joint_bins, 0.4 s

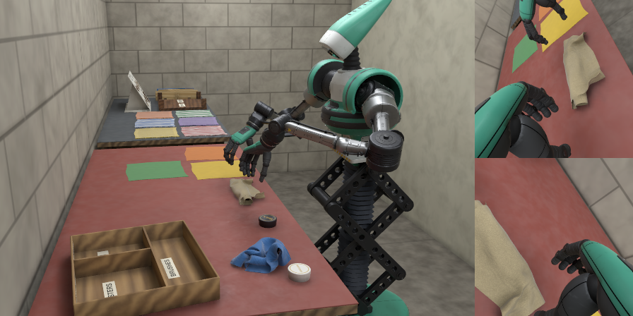R joints 32 41 -43 129 26 -82 32, 436 -97 108, 6 -8 -99, 91 41 2, 73, tips 15 3 124, 21 91 125, 4 91 125, -13 91 121, -28 93 108. L joints 33 66 -33 123 78 -62 -31, 428 184 135, 17 7 -98, -34 94 1, 50, tips 15 -14 125, 21 -80 126, 4 -79 125, -13 -80 122, -27 -82 109. Torso joints 277. Base. Camera 742 1686 641, -16 -95 -28, -99 16 0

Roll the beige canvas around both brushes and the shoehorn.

132 94 116 114 94 101 169 195 128 128 128 128 128 128 128 128 128 128 128 128 128 128 128 128 128 128 128 128 128 128 133 128 128 128 128 128 128 128 128 128 128 128 128 128 128 128 128 128 128 128
